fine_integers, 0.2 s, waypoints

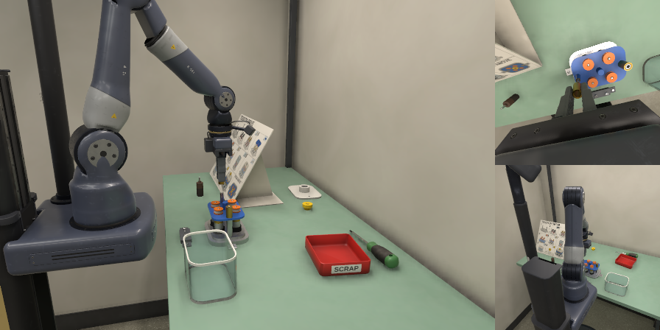R 366 106 974, 0 1 -100, 1 -100 -1, 17. Base. Camera 212 -859 1276, 23 94 -27, 97 -23 0
36598,10564,97386,-31352,-146,8,1684,0,0,0

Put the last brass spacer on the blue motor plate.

36670,10468,95396,-31369,-131,-128,12,8,4,3
